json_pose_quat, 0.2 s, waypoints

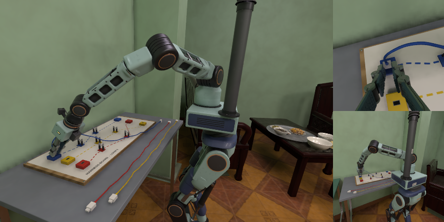R 607 423 56, 59 2 -80, 3 -100 0, 17. Base. Camera -54 883 456, 31 -90 -29, -94 -34 4
{"arm": {"position": [0.607, 0.423, 0.056], "rotation": [0.005, -0.950, -0.015, -0.313], "gripper": 0.017}, "base": [0.000, 0.000, 0.000]}

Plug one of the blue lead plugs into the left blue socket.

{"arm": {"position": [0.607, 0.423, 0.058], "rotation": [0.005, -0.949, -0.015, -0.314], "gripper": 0.028}}
